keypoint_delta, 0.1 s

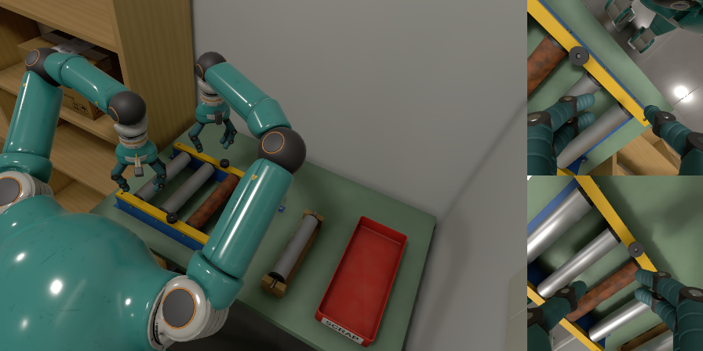R -81 669 766, 1 100 0, 90 -1 44, 54, tips 0 -41 146, 12 30 147, -12 30 147. L -246 694 622, -2 100 0, -97 -2 -26, 55, tips 0 41 146, 12 -30 147, -12 -30 147. Base. Camera 861, 6 71 70, 100 -9 0

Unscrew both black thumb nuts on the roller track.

R516519520508500533494500470t500512500i500496500m500496500 L539506480512501522490499476t500489500i500504500m500504500
